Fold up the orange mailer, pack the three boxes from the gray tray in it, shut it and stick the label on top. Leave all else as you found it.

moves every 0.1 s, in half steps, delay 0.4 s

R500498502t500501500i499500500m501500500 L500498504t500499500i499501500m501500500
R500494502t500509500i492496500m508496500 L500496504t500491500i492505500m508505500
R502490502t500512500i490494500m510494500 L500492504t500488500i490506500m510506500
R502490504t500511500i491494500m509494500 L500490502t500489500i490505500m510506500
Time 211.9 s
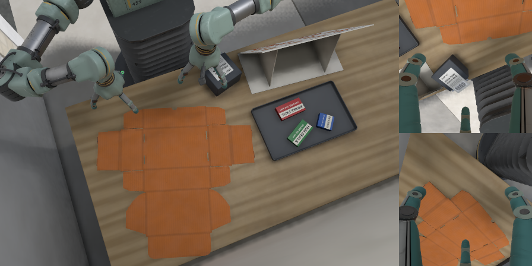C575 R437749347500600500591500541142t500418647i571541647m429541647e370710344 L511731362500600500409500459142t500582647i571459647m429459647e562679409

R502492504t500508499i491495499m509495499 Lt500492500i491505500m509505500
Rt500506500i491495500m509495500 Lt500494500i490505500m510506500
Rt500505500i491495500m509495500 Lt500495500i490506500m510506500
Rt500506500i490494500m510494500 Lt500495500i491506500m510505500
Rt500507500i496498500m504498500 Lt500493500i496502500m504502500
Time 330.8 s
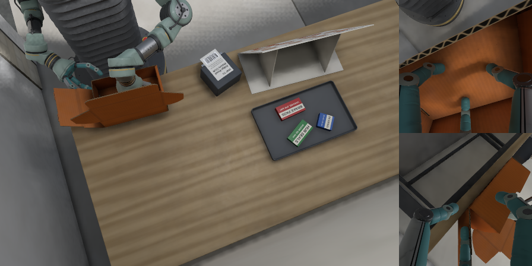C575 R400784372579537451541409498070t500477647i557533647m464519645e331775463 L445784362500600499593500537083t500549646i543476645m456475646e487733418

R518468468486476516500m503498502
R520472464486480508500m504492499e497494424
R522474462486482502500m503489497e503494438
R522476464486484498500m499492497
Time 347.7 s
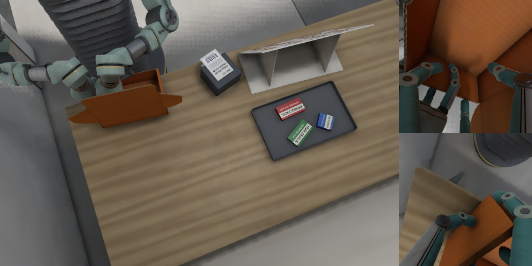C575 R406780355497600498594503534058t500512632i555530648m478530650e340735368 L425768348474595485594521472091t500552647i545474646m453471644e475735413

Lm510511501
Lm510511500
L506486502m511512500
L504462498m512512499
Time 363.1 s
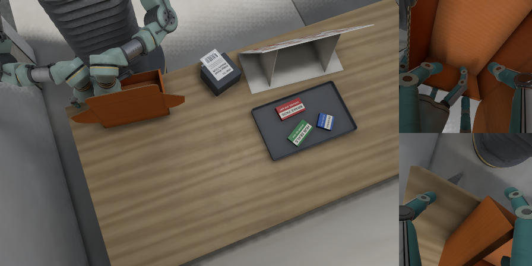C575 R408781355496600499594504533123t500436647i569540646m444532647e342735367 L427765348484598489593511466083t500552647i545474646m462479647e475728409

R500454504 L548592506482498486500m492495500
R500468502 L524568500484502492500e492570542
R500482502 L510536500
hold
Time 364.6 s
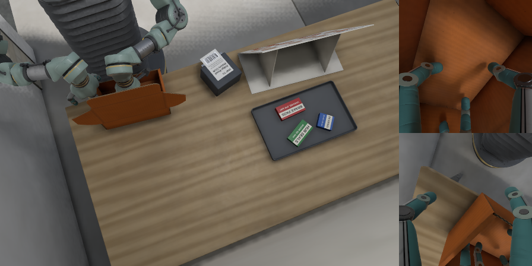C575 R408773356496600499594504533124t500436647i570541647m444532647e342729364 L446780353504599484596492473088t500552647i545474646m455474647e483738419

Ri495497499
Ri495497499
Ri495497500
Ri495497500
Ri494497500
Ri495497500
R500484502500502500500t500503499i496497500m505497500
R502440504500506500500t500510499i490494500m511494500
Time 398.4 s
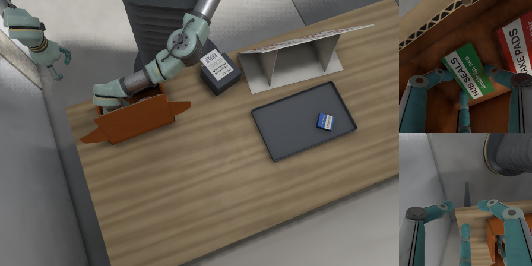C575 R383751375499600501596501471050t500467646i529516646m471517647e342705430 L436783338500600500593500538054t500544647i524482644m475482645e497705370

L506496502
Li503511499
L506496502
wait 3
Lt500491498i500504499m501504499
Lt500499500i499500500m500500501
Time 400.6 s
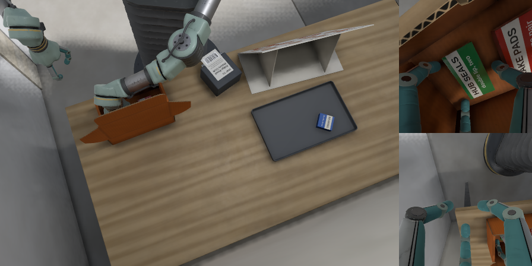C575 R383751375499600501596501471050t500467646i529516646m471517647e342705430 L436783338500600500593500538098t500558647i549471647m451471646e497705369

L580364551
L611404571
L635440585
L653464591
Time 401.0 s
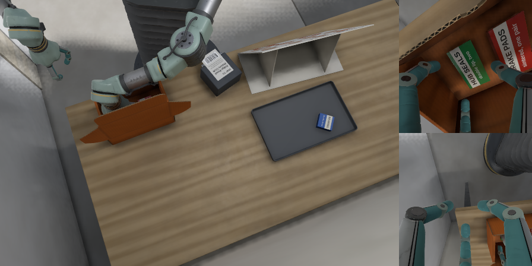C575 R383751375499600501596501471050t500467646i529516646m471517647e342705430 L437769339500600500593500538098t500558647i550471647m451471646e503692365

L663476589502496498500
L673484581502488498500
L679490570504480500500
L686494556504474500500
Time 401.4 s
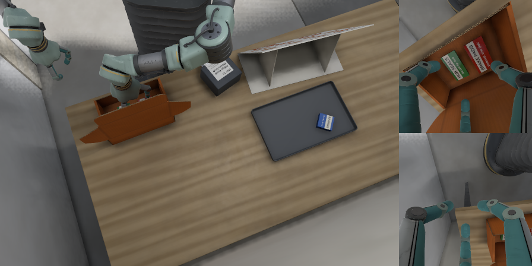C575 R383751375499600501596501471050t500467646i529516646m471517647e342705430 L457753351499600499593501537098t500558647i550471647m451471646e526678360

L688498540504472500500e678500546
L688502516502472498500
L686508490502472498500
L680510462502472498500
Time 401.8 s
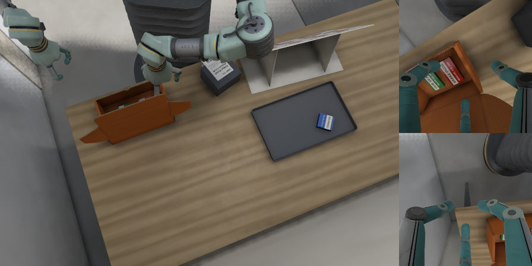C575 R383751375499600501596501471050t500467646i529516646m471517647e342705430 L481751362499600499590501544098t500558647i550471647m451471646e553672362

L677512440502470500500
L673512425500470500500
L673514423500472498500
L673516427500472498500
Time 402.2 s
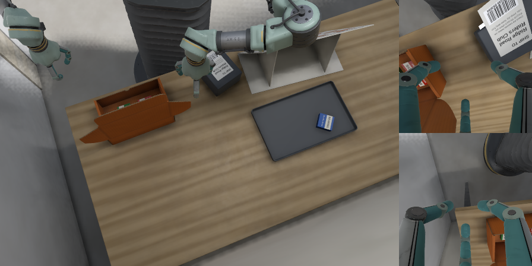C575 R383751375499600500596501471050t500467646i529516646m471517647e342705430 L511752363499600500582501557098t500558647i550471647m451471646e582674373

L677518438500472498500
L680522452498472498500
L682524464498472498500
L684528474498472498500
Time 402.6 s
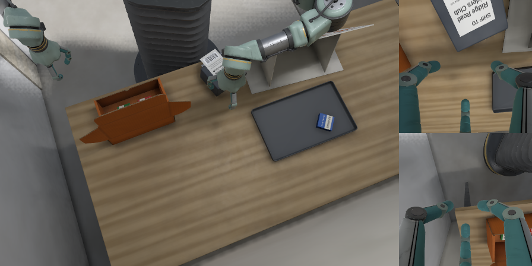C575 R383751375499600500596501471050t500467646i529516646m471517647e342705430 L543754350499600501570500571098t500558647i550471647m451471646e600678387

L684528480500472500500
L686530482500472500500
L684528482498472498500
L684528482498472498500
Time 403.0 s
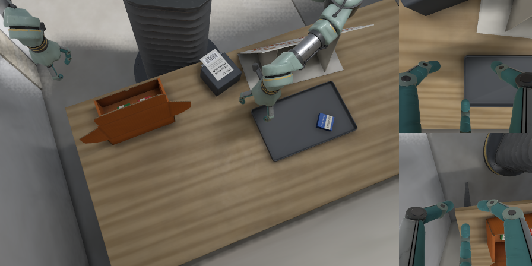C575 R383751375499600501596501471050t500467646i529516646m471517647e342705430 L568758343500600500560500580098t500558647i550471647m451471646e611683400

L680528484498474498500
L674528483498474498500
L658524485498476498500
L610516489
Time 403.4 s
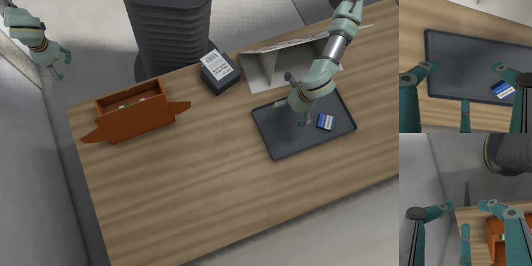C575 R383751375499600500596501471050t500467646i529516646m471517647e342705430 L599763340499600501546500589098t500558647i550471647m451471646e615687406

L558506494
hold
L502496500500498498500
hold
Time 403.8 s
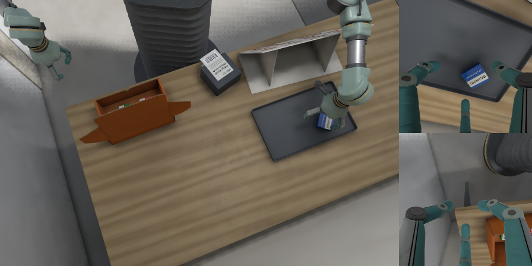C575 R384751375499600500596501471050t500467646i529516646m471517647e342705430 L627768337499600500533500594098t500558647i550471647m451471646e613691403

hold
hold
L496530498t500501500m499500501e486510480
L496558496500498500500
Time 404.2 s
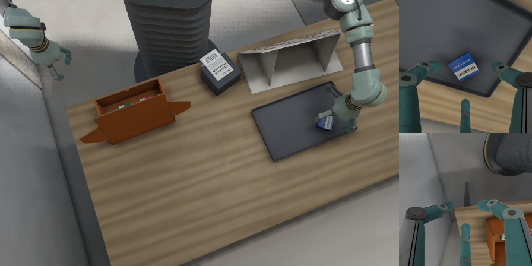C575 R383751375499600501596501471050t500467646i529516646m471517647e342705430 L631769336500600500531500595098t500558647i550471647m451471646e612691402

L496566496m499500500
L498554498
L498542500
L498534502
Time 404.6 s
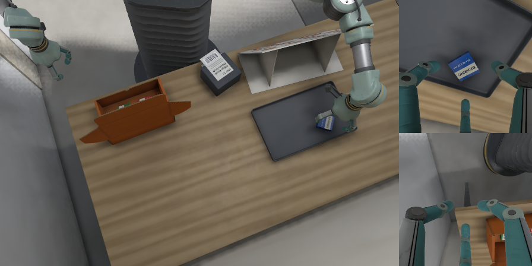C575 R383751375499600500596501471050t500467646i529516646m471517647e342705430 L631771336500600500531500595099t500558647i550471647m450471647e611693400

L498522504
hold
hold
hold
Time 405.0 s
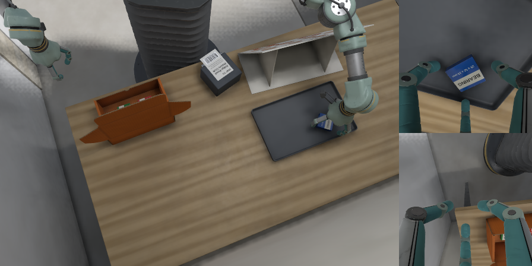C575 R384751375499600501596501471050t500467646i529516646m471517647e342705430 L631781335500600501530499595100t500558647i550471647m450471647e608697397

hold
Lm499499500
hold
L496498502
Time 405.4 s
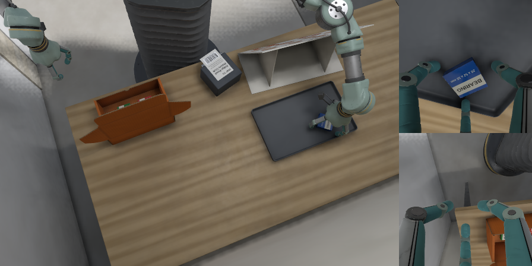C575 R383751375499600501596501471050t500467646i529516646m471517647e342705430 L631783335500600500530500595099t500558647i550471647m450472646e608698397

L494498500
hold
Lm499498500
Li501499500
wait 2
Lt500492500i493504500m507503500
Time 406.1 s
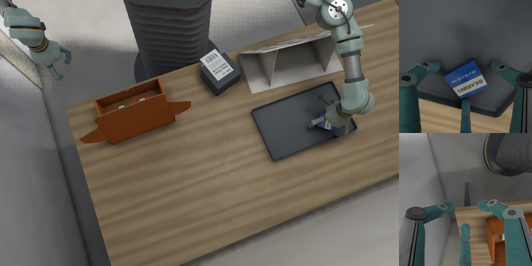C575 R383751375499600501596501471050t500467646i529516646m471517647e342705430 L630783335500600500530500595100t500558647i550471647m450472647e608698397

Lt500488500i490506500m511505500
Li490506500m511506500
Lt500493500i490506500m510506500
Lt500493500i490506500m510506500
Lt500489500i490506500m510506500
Lt500488500i489506500m510506500
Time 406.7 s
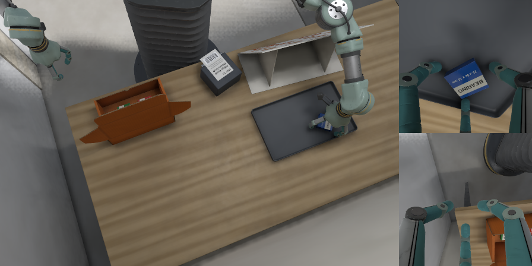C575 R383751375499600501596501471050t500467646i529516646m471517647e342705430 L630783335500600500530500595084t500550647i544475647m456474647e608698397

Lt500497500i498501500m501501500
L500498504t500497498i492504497m508504497
Lt500492497i485508495m515508495
Lt500488496i481510494m519510494
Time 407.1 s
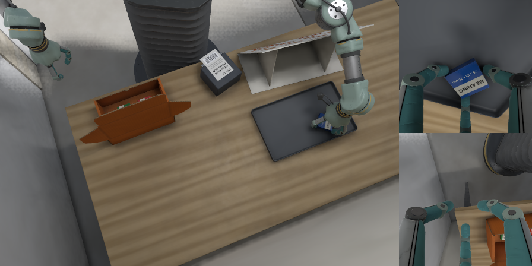C575 R383751375499600501596501471050t500467646i529516646m471517647e342705430 L630783335500600500530500595064t500540647i535480647m465480647e608698397

hold
hold
Lm518508495
L498490504
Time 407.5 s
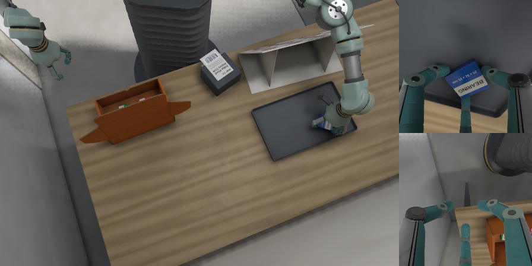C575 R383751375499600501596501471050t500467646i529516646m471517647e342705430 L630783335500600500530500595061t500538646i534481646m466481646e608698397

L498478504
L498452502
L498418502
L498406502
L500428504i481508495
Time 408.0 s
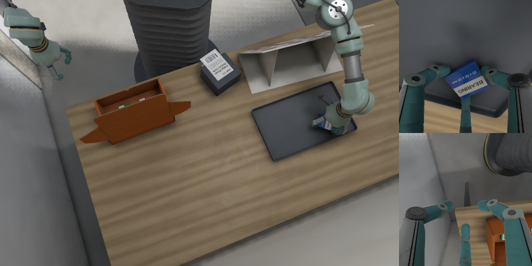C575 R384751375499600501596501471050t500467646i529516646m471517647e342705430 L630783335500600500530500595061t500538646i534481646m466481646e608698397

hold
hold
hold
Li481507495m519507495
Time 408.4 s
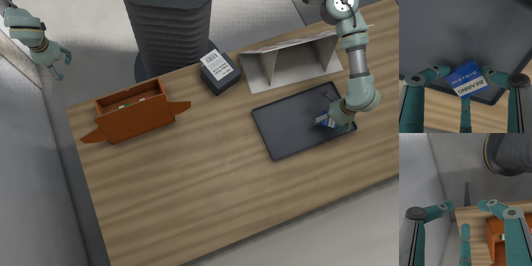C575 R384751375499600501596501471050t500467646i529516646m471517647e342705430 L630772335500600500530500595061t500538646i534481646m466481646e611692401

L492494502
L454486506500506500500
L408478511500512500500e514474520
L366470515498518500500
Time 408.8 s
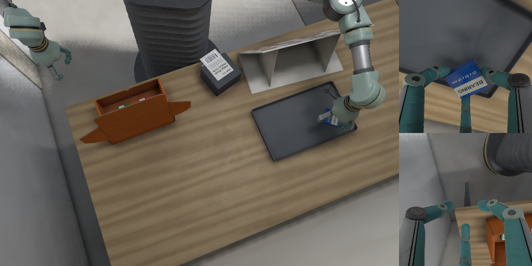C575 R384751375499600501596501471050t500467646i529516646m471517647e342705430 L631769335500600500530500595060t500538646i534481646m466481646e611691401

L342464521500520500500
L328462521500520500500
L326462523500522500500
L324462520500522502500
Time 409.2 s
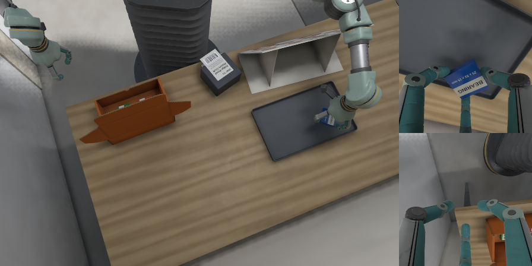C575 R384751375499600501596501471050t500467646i529516646m471517647e342705430 L622768336500600500534500594061t500537646i534481646m466481646e613688404

L324462520500522502500t500490498i480507494m520507494e470476456
L324464522502522502500
L326466529502522500500
L328468539502522500500
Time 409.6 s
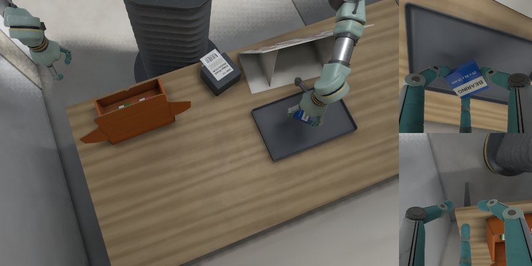C575 R383751375499600501596501471050t500467646i529516646m471517647e342705430 L595762338501600500544500590061t500537646i534481647m466481646e613685404

L332472551500522500500
L335478565500522502500
L337482575500522502500
L339484581500522502500t500491498i480506495m520506495
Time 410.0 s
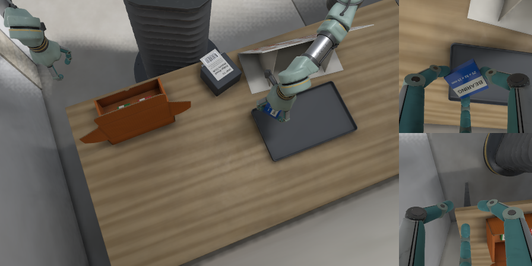C575 R383751375499600501596501471050t500467646i529516646m471517647e342706430 L566757342500600500555500583060t500537646i534481646m466481646e607681395

L341484583500524502500
L341486579500524500500
L337486569502522500500
L334490549502522500500
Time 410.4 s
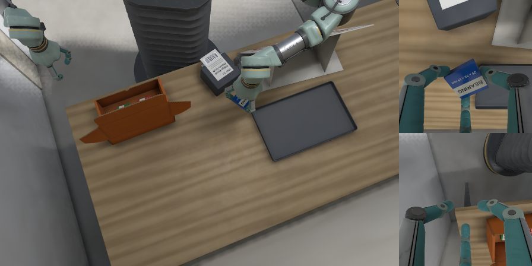C575 R383751375499600501596501471050t500467646i529516646m471517647e342705430 L539754351500600500565500576060t500537646i534481646m466481646e597677384

L330492523502522502500
L328496495500524502500
L328498473500524502500
L328498461500522502500
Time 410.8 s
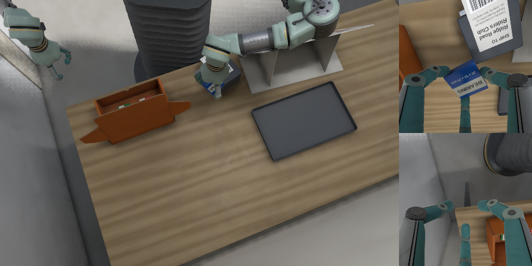C575 R383751375499600501596501471050t500467646i529516646m471517647e342705430 L513752363501600500574500567061t500536646i534480647m466480646e576673370

L330498455500522502500
L330498453498522502500
L330500453498522502500
L330500453498522502500t500493498i479507494m521506494
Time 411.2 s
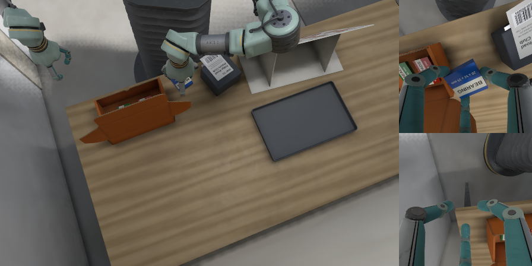C575 R383751375499600501596501471050t500467646i529516646m471517647e342705430 L484752361501600500582499557061t500536646i534480647m466480646e548672361

L332500451498522502500
L366498461500518502500
L420498477
hold
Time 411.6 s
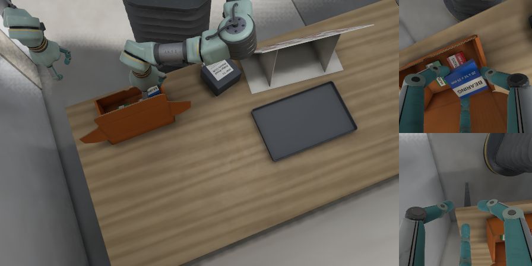C575 R383751375499600501596501471050t500467646i529516646m471517647e342705430 L456752353501600500589499546061t500536646i534480647m466480646e521677361

L496496498498502502500
L504496500
hold
L504500494
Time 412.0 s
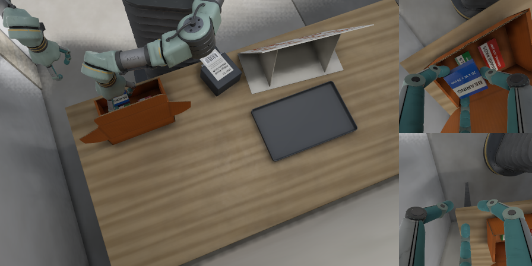C575 R383751375499600501596501471050t500467646i529516646m471517647e342705430 L435752347501600501593499538061t500536646i534480647m467480646e503681365

L512516470i480506494m520506494
L520538450
L522566454
L516588470
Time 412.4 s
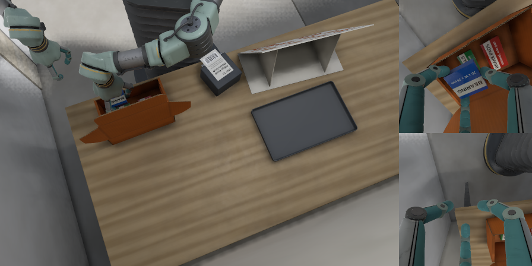C575 R383751375499600501596501471050t500467646i529516646m471517647e342705430 L436752347500600500593500537061t500536646i534480647m467480646e503682365

L508602490
L504602500
L502580504
L504554502t500494499i479505494
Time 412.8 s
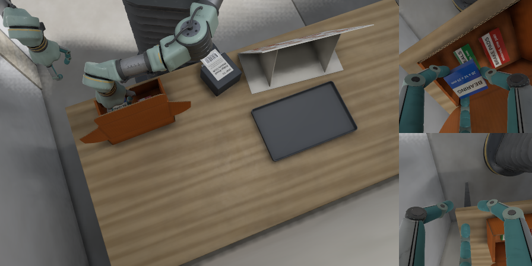C575 R383751375499600501596501471050t500467646i529516646m471517647e342705430 L438760340500600501593500537061t500536646i534480647m466480646e503689365

L504536502
L504526502
L502516502
hold
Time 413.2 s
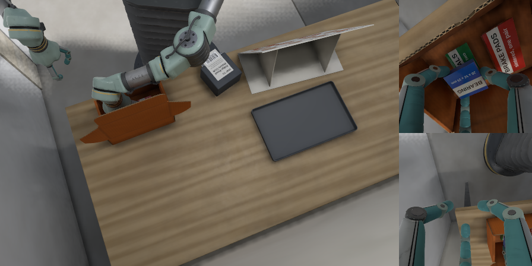C575 R383751375499600501596501471050t500467646i529516646m471517647e342705430 L438776339500600501593500537061t500536646i534480647m466480646e501700367

L502500502
hold
Lm521505494
Lt500495498i481507494m519507494
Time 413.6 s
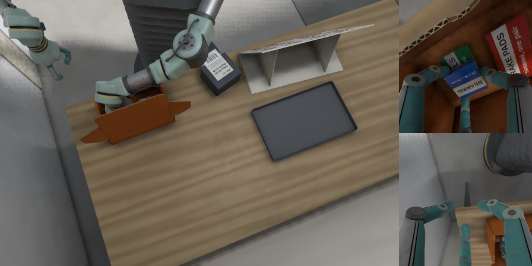C575 R383751375499600501596501471050t500467646i529516646m471517647e342705430 L438780339500600500593500537061t500537646i534480647m466480646e501702367

Lt500497499i490503498m510502498
Lt500500501i500499500m500500501
L504500504t500501500i501499500m499499500
Lt500502500i502498500m498498500
Lt500504500i503498500m497498500
Lt500510500i508495500m492495500
Lt500511500i511493500m488493500
Li512493500m487493500
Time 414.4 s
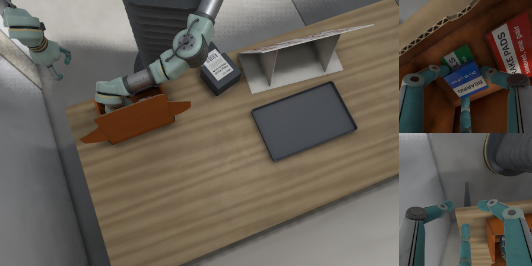C575 R383751375499600501596501471050t500467646i529516646m471517647e342705430 L438780339500600500593500537064t500539647i535479646m465479646e501702367

Li507497500m489494500
Li500501500m496498500
L502466502i497502500m503502500
L502418502
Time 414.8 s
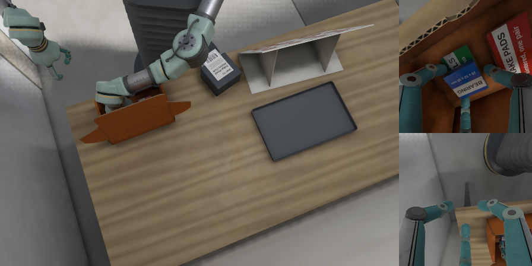C575 R383751375499600501596501471050t500467646i529516646m471517647e342705430 L438780339500600500593500537082t500548647i543474646m458476646e501702367

L512376506498500500500m504502500
L526358516
R520490492498502496500 L552378532494502500500
R548480478494506488500 L580412549490506500500e594418473
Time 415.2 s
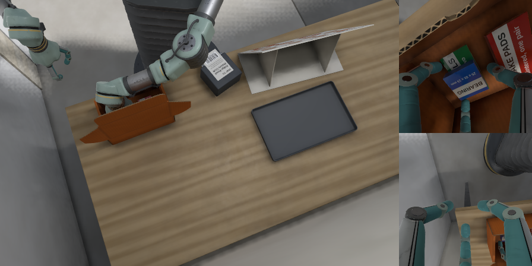C575 R383751375499600501596501471050t500467646i529516646m471517647e342705430 L438779339500600500593500537089t500550647i545474646m453473646e501700366

R574470463492508480500 L603444561488508500500e612428477
R590464455490510474500 L621464571486510500500e620438483
R600460451488512472500 L631474577486510500500e624448491
R602458449488514470500 L637478581484510500500e626458497
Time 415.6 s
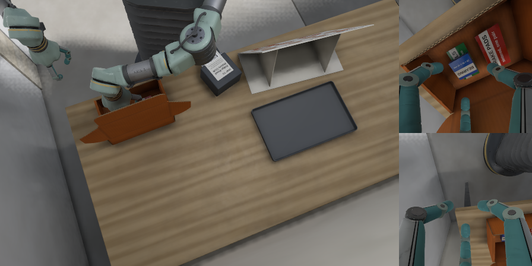C575 R385750374501600500595499470050t500467646i529516646m471517647e343706429 L444757343500600497593501536087t500550647i545474646m455474646e512685362

R602460449488514470500e541526440 L637480583484510500500
R602460447488512470500e543526440 L637478583484510500500
R592466455488510474500e540528448 L621482575486508500500
R562476471492508482500e528518464 L582488551492506500500
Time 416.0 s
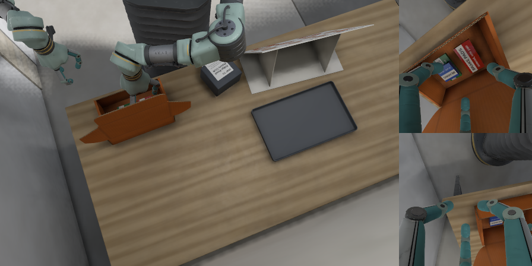C575 R399745367514599494593485466050t500467646i529516646m471517647e347708420 L461752352499599489595504531086t500550647i545474646m455474646e533675360

R532484486e516512482 L542494528
hold
L504498504
hold
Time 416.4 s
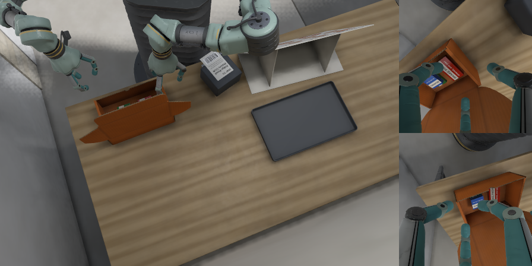C575 R415740358529595487587469461050t500467646i529516646m471517647e353711412 L482749365498598480596507526086t500550647i545474646m455474646e549669362

hold
hold
L504498502
R506496504 L506498502
